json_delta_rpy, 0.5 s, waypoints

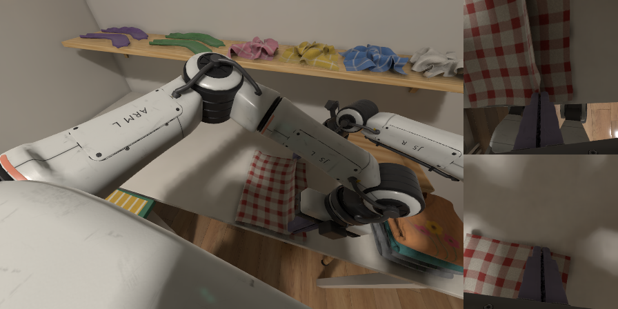R 594 -42 827, 25 26 -93, 18 -96 -22, 2. L 325 -74 824, -3 23 -97, 12 -97 -23, 2. Base. Head 24 49. Camera 141 31 1279, 60 27 -76, 41 -91 0

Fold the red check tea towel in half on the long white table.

{"right": {"position": {"x": 1.4, "y": -14.6, "z": -14.8}, "rotation": {"roll": 0.7, "pitch": 0.8, "yaw": 0.5}, "grip": 0.00}, "left": {"position": {"x": 1.0, "y": -14.5, "z": -14.6}, "rotation": {"roll": 1.0, "pitch": 0.3, "yaw": 0.0}, "grip": 0.00}}
